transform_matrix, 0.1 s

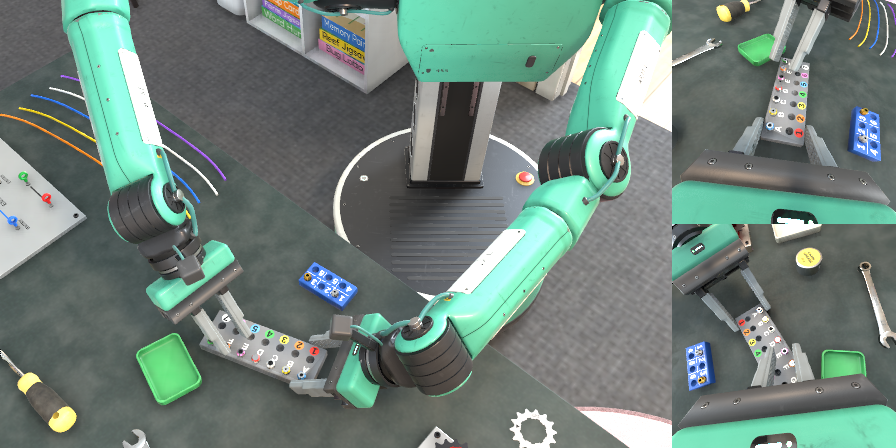R 651 -395 53, 41 43 -80, 71 -70 -1, 25. L 673 -290 20, -24 -72 -65, -95 33 -1, 60. Camera 1071 -228 861, -60 -3 -80, -2 100 -2
right matrix: 0.569 0.711 0.413 0.651 0.565 -0.703 0.433 -0.395 0.598 -0.013 -0.801 0.053; gripper: 0.025
left matrix: -0.219 -0.945 -0.242 0.673 -0.607 0.326 -0.725 -0.290 0.764 -0.012 -0.645 0.020; gripper: 0.060

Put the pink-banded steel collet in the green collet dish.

right matrix: 0.607 0.661 0.441 0.656 0.523 -0.750 0.404 -0.390 0.598 -0.015 -0.802 0.052; gripper: 0.021
left matrix: -0.216 -0.945 -0.245 0.673 -0.607 0.326 -0.724 -0.290 0.765 -0.008 -0.644 0.020; gripper: 0.048
